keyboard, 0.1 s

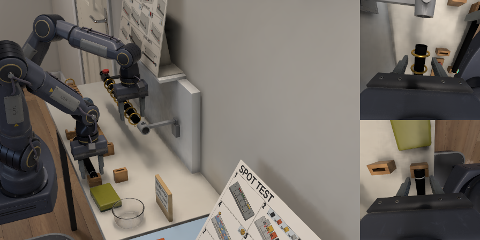R -304 925 1369, 0 100 0, -92 0 -40, 50. L -180 810 1554, -1 100 0, -92 0 -40, 62. Base. Camera 954, -1 47 88, 100 2 0

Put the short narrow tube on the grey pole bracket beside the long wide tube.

R> x40 L> x40
